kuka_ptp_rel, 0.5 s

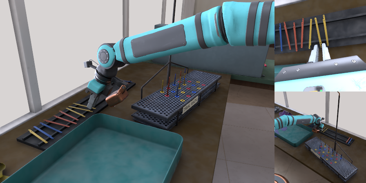R joints -12 14 96 8 46 162, 849 190 55, 38 18 -91, 43 -90 0, 14. Base. Camera 189 600 438, 65 -65 -39, -70 -72 2

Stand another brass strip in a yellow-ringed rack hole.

PTP_REL {A1 0.02, A2 0.67, A3 1.52, A4 0.33, A5 -2.18, A6 -0.48}
